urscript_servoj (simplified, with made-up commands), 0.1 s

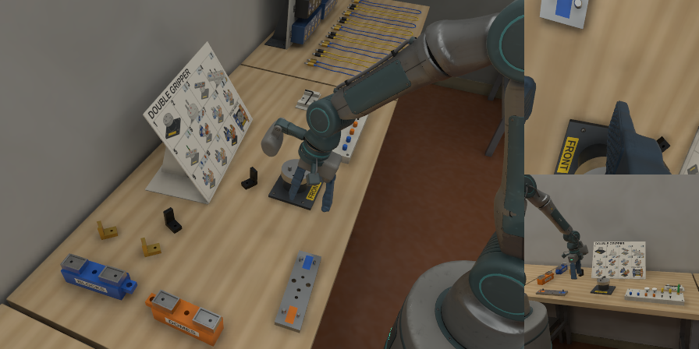R joints 5 13 125 7 30 64, 490 -28 989, 21 4 -98, 94 25 21, 67. Torso joints 174. Base. Camera 152 609 1695, 42 -61 -67, -81 -59 3
servoj([0.0936, 0.2262, 2.1892, 0.1228, 0.5231, 1.1166])
rq_move(66)
set_torso([0.174])
set_base([0.000, 0.000, 0.0000])

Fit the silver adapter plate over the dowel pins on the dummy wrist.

servoj([-0.0310, 0.2214, 2.2332, 0.0618, 0.5395, 1.2737])
set_base([0.000, 0.000, 0.0001])
